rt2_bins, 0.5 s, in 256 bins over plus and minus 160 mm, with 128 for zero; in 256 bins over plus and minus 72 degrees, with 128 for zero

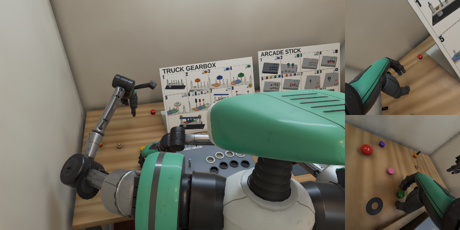R 354 306 14, 0 0 -100, 38 92 0, 40, tips 15 20 124, 24 74 125, 6 74 125, -10 40 66, -22 39 59. L 579 419 119, 0 0 -100, -97 -25 0, 40, tips 15 -19 124, 24 -74 126, 6 -75 126, -10 -40 66, -21 -39 59. Base. Camera -260 134 789, 77 11 -63, 12 -99 -2

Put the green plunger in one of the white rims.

0 128 128 134 128 128 128 203 128 138 128 128 118 128 128 119 128 128 128 128 128 128 128 128 128 128 128 128 128 148 128 128 128 128 128 128 128 128 128 128 128 128 128 128 128 128 128 128
